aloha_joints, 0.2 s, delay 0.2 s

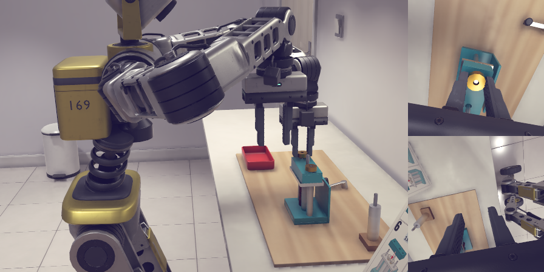R joints 121 70 -98 128 -69 100 -31, 317 -266 293, 0 0 -100, -100 0 0, 37. L joints 99 18 -105 90 99 -78 160, 449 35 160, 0 0 -100, 100 -1 0, 25. Torso joints 430. Base. Camera 140 -1178 581, 5 96 -29, 100 -6 -3
[1.730, 0.312, -1.828, 1.578, 1.725, -1.364, 2.792, 0.23, 2.119, 1.227, -1.718, 2.226, -1.201, 1.753, -0.550, 0.34, 0.430, 0.000, 0.000, 0.000]

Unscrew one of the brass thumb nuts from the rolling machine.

[1.730, 0.312, -1.828, 1.578, 1.724, -1.365, 2.793, 0.36, 2.119, 1.227, -1.718, 2.226, -1.201, 1.752, -0.550, 0.34, 0.430, 0.000, 0.000, 0.000]
